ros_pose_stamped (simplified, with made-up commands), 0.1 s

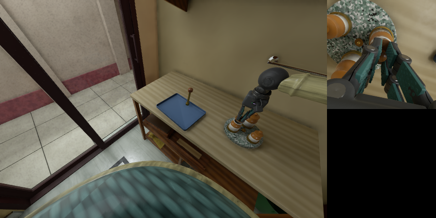R 679 -78 142, 0 0 -100, 9 100 0, 11. Camera 115 46 603, 56 41 -72, 59 -81 0
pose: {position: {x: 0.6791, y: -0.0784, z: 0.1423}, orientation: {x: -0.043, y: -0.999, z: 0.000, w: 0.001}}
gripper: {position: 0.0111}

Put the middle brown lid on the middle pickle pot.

pose: {position: {x: 0.6807, y: -0.0789, z: 0.1340}, orientation: {x: -0.043, y: -0.999, z: 0.000, w: 0.001}}
gripper: {position: 0.0003}
